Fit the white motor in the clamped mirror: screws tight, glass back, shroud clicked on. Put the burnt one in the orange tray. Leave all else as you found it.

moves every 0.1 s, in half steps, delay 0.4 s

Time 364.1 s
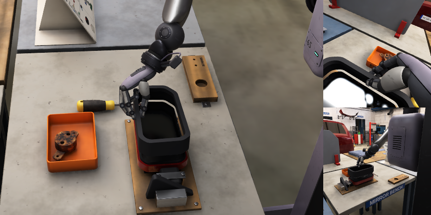C542 R495712483513586450401507486005t513529605i519546606m504547605r491536547e536622557

R503502499501500498500
hold
hold
hold
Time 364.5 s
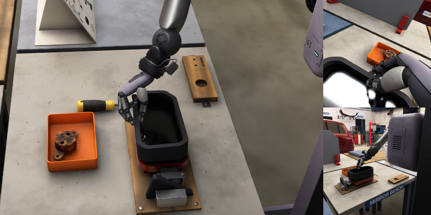C542 R495717483516586451401510487005t513529605i519546606m504547605r491536547e535624555

R501500498
R499504497
R499508497t503523491i498488495
R501510498
R503508499
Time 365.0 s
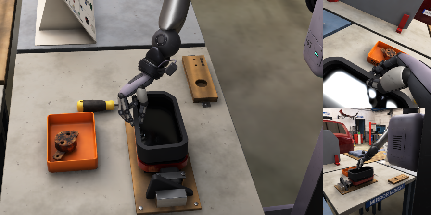C542 R495717483516586451401511487005t513529605i519546606m504547605r491536547e535624554

R506504499
R507502500501500503500
R508500498
R507500500500500504500
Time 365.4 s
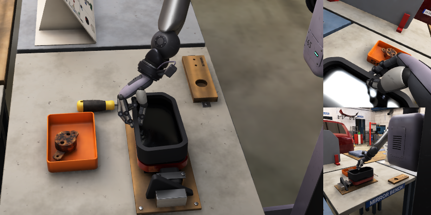C542 R495718483516586451402511487005t513529605i520546606m504547605r491536547e534626554

R507502500499500506500
R507504500499500509500
R507504500499500509500
R506506499500500507500
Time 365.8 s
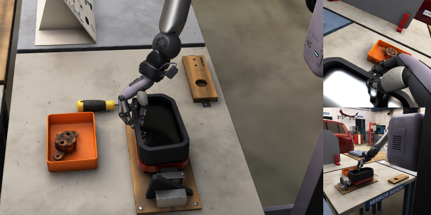C542 R495719483515586451401510487005t512529605i521546606m504547605r491536547e534626555

R504506500500500504500
hold
hold
hold
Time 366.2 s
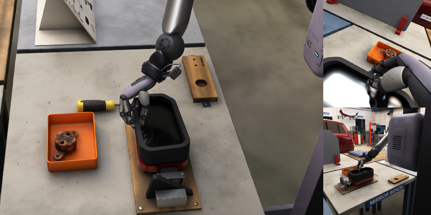C542 R496719483512586450401506487005t513529605i521546606m504547605r491536547e535629557

R502498497505506496500
R502492497506510494500
R500492496506510494500
hold
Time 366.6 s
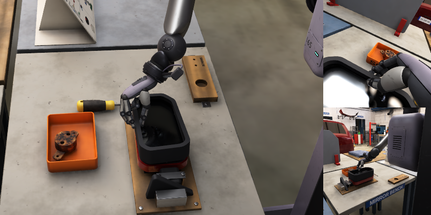C542 R496719483510586450401503487005t513530605i521547606m504547605r491536547e535630558

R501494498
hold
hold
hold
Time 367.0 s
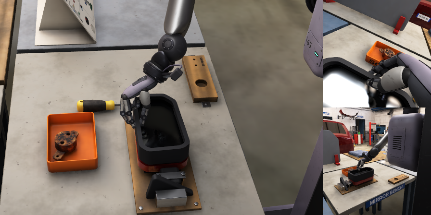C542 R496719483510587452401506491005t513529605i521547606m504548606r491536547e535627556

R501498498503500499500
R498496499504502498500
R497496498503502495500
R497498498503502495500
R498502496502502497500
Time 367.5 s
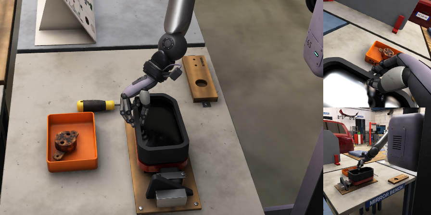C542 R496718483510587452401507492005t512529605i521547606m504548606r491536547e535626555

R501504498
R503506499
R506504499t505522491i496487494m500491495
R507502500
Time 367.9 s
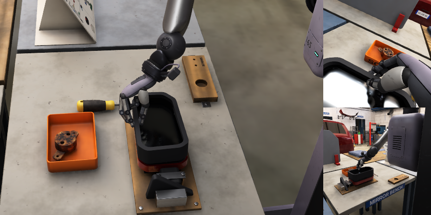C542 R495718483511588453401509493005t512529605i521546606m504548606r491536547e534624553

R507498500501500503500
R507498500500500504500
R507500500500500507500
R506500501499500509500
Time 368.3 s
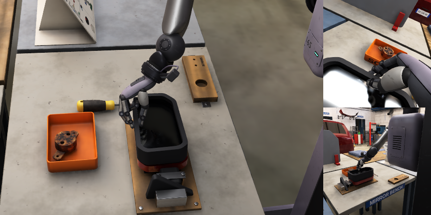C542 R495719483511588454401510494005t512529605i520546606m504548606r491536547e534625552

R504502500499500509500
R503502499499500506500
hold
hold
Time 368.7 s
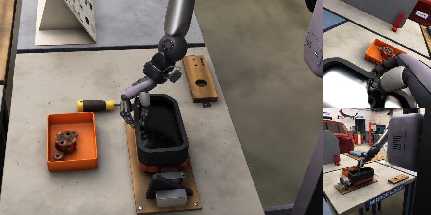C542 R496719483510588454400508494005t512529605i518547606m505548605r491536547e534626553

hold
Rt503517494i499490497m500493497
Rt501506498i500497499m500498499
Rt500499500i500501500m500501500
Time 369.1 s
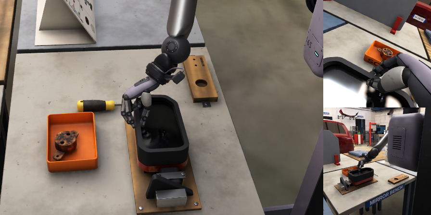C542 R496719483506588453400503494005t512529605i518547606m505548605r491536547e534628555

Rt500498500i499502500m500502500
Rt500497500i499503500m500503500
Rt500495500i499504500m500504500
Rt500489500i500510499m500509500r500499504
Rt499489500i501508499m500507500
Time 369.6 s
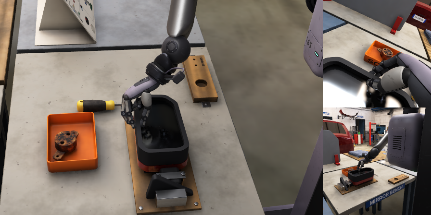C542 R496719483506588453400503494007t512529605i519548606m505549606r491536547e534628555

Rt499490499i502506499r500499505
Rt499494499r500499504
R501498498t499493499i501503500m500503500r500499504
R504480498502500501500t499486499i500511500m500511500
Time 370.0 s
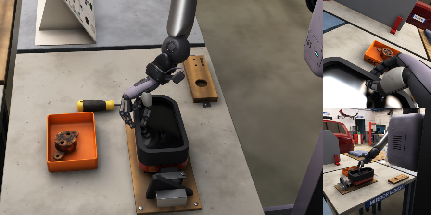C542 R496719483506588453400504494016t513525605i518553606m505554606r491535548e534628555

R509460496507500504500i500511500m500512500e509460496
R525446494519496507500t500495501
R538448495530494509500t500501501
R534462498528496508500t501503501
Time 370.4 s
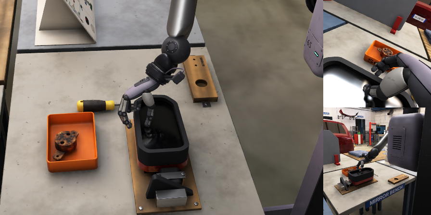C542 R496720483506588453400504494031t513515604i520559605m505559606r491534554e534628555

R522480499
Rt500502500
Rt500501500
hold
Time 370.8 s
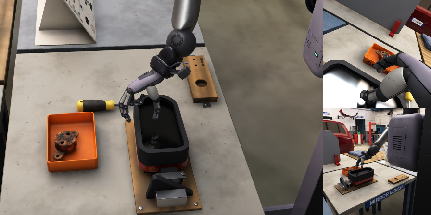C542 R499713483504592460400501492052t512505604i520570605m505571606r491534555e536619552

hold
Rt500499500i500503500
Rt500490500i500513498m500507499r500500505
Rt500475496i499527493m500519496r499508525
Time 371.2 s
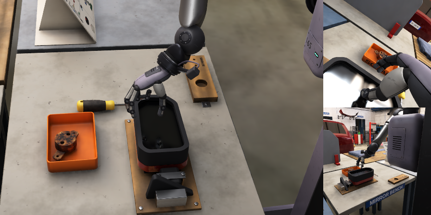C542 R501710483503595468400500492050t513508604i520570605m505571606r491534555e537614548

Rt499468490i498531489m499528492r498540541
Rt499471485i498527486m498532486r498564531
Rt499484489r499564509
Rt501493493
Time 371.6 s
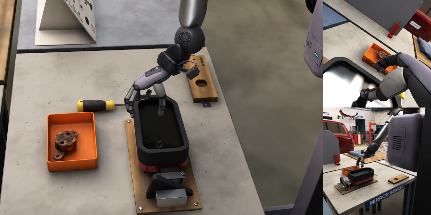C542 R501710483503595468400500492055t513505605i520574605m505572606r491534556e537614548

Rt501498496r501516493
Rt500499498r500510495
R508502498506498501500t500506505i500492507m500492507r500494506
R518504497514496504500t500511509i500488509m500488509r500490508
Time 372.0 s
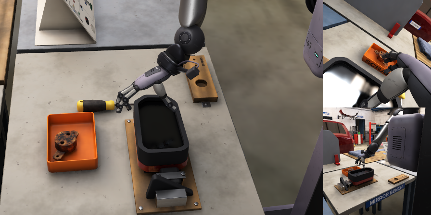C542 R501710483503595468400500492081t512471592i518608591m503607593r489590597e537614548

R528508496522496506500i500488509m500488509r500487509
R531508496526496507500t500508505i500494504m500492505r500494503
R534510495526496507500t500505503i500495503m500495503r500497502
R534510495526494507500t500504502i500495502m500496502
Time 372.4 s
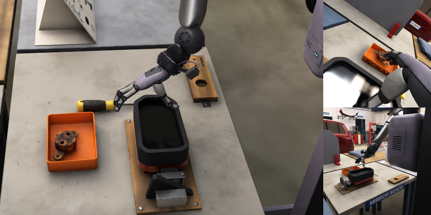C542 R502711483503595468400500492081t512470590i518609591m503609592r489608591e537614547

R530508497522496506500t500503502i500497501m500499500r500499501
R517504499516496505500t501510503i500489504m500494502
Rt500498499i500500501m500500501
Rt500504501i500499501m500498501
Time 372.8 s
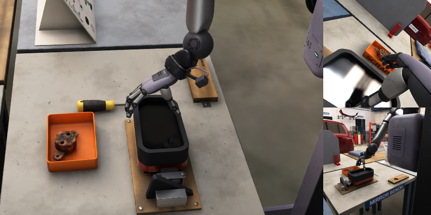C542 R506712483500598481401498489081t512481599i517597599m503596601r490596599e537610539

Rt500522503i500490502m500493501
Rt500499500i500502500m500501500
hold
hold
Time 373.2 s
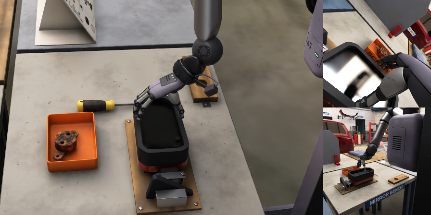C542 R509713483497600491401496486081t513488602i517590603m503592603r490595600e538609532

R502510497498502499500i500502499
R502522497
R502526497
R501524498
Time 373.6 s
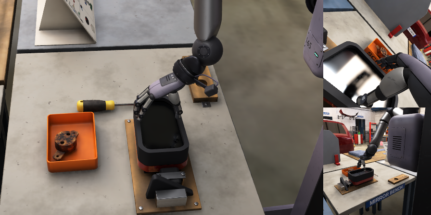C542 R509713483497600491401496486081t512491603i518592603m503592604r490595600e538608532

R501520498
R503522499
R502528501
R500532500
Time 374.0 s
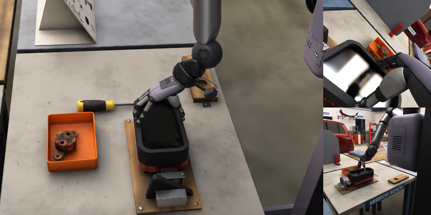C542 R510716483498600491401497487081t512485601i517591603m503594603r490595600e536611532

hold
hold
R502530501m500501501
hold
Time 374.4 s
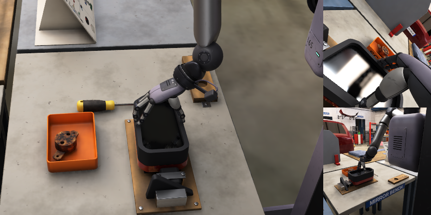C542 R509717483497599490401495487081t512484601i517591603m503594602r490595600e536612531

Rt501502501
Rm500501502
R500520500t499497498i500507496m500506499r500504497
R500502500i500507495m500507498e499500509
R500482500t499496497i500506496m500508498
R503460499497500498500m500502498
R505438503491500499500t500494496i500507495m500504496r500506496
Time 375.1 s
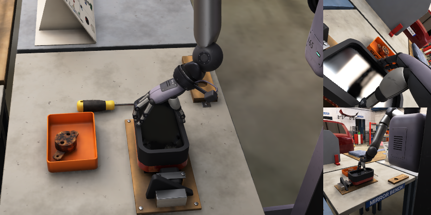C542 R510717483497600491401495487081t513484600i517591603m503594602r490595600e536613531

R504426509482500498500t501489492i500513490m500510491r500510493
R501418514474500496500t501490492r500510493
R498414518466498493500r500507494
R497408520461498490500m500502498
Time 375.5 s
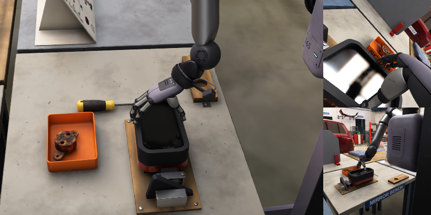C542 R509716483499600491401498487081t512481598i517597599m504601600r490599597e537610533

R499406521460498489500t500499499r500502498
R501422517466500491500
R501450510
hold
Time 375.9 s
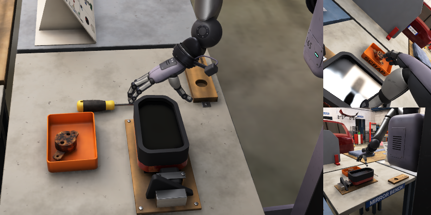C542 R509702485501598478401498488081t513470590i518610590m503610592r490609589e542603544

hold
hold
R501500498
hold
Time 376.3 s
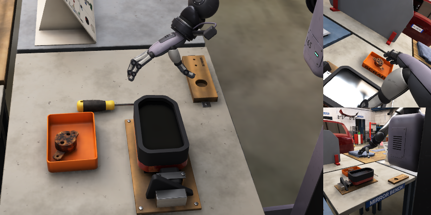C542 R509689487505591459401500487081t513469589i518610589m503611591r489611588e551599560

hold
R501502498
hold
hold
hold
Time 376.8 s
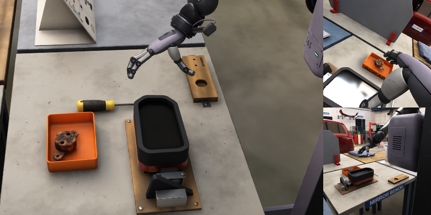C542 R509688487506591458401500487081t513469589i518610589m503611591r489611588e552599560

hold
hold
hold
hold
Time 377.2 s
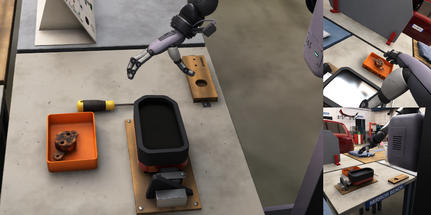C542 R509689487506591458401500487081t513469589i518610589m503611591r489611588e551599560

hold
hold
hold
hold
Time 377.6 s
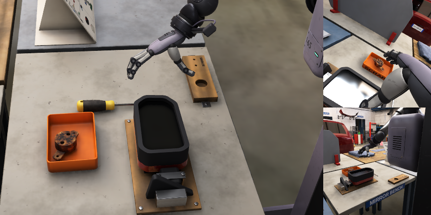C542 R509689487506591458401500487081t513469589i518610589m503611591r489611588e551599560

hold
hold
hold
hold
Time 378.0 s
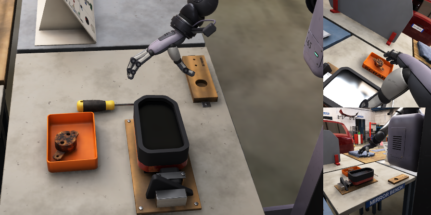C542 R509689487506591458401500487081t513469589i518610589m503611591r489611588e551599560

done
